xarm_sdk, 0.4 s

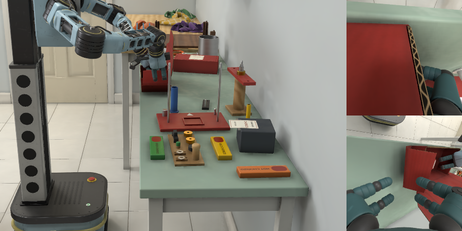R 455 -157 95, 12 51 -85, -8 86 51, 40, tips 19 -28 112, 19 28 112, -19 28 112, -19 -28 112. L 474 135 9, 56 8 -83, -4 100 7, 3, tips 19 7 108, 19 -12 105, -19 -12 107, -19 7 108. Base. Camera 326 -2090 644, 9 93 -35, 100 -9 2
right.set_servo_cartesian([454.8, -157.2, 95.2, 149.2, 8.2, -179.6])
right.set_gripper_position(303)
right.move_thumb(18.9, -28.0, 112.2)
right.move_index(18.6, 27.9, 112.2)
right.move_middle(-18.6, 27.5, 112.0)
right.move_ring(-18.6, -27.8, 112.0)
left.set_servo_cartesian([474.0, 134.9, 9.4, 175.2, 33.9, 179.9])
left.set_gripper_position(20)
left.move_thumb(18.6, 7.0, 107.8)
left.move_index(18.6, -11.8, 105.1)
left.move_middle(-18.6, -12.1, 107.4)
left.move_ring(-18.6, 7.0, 107.6)
base.move(0.0, 0.0, 0.0)

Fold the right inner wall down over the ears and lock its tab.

right.set_servo_cartesian([457.8, -181.7, 72.4, 141.4, 8.9, -180.1])
right.move_thumb(18.7, -28.2, 112.3)
right.move_index(18.6, 28.0, 112.3)
right.move_middle(-18.6, 27.7, 112.1)
right.move_ring(-18.6, -28.0, 112.0)
left.set_servo_cartesian([474.2, 135.4, 1.0, 174.7, 36.9, 180.1])
left.set_gripper_position(0)
left.move_thumb(18.6, -3.8, 97.8)
left.move_index(18.6, 0.5, 94.6)
left.move_middle(-18.6, 3.9, 94.3)
left.move_ring(-18.6, -8.5, 92.7)
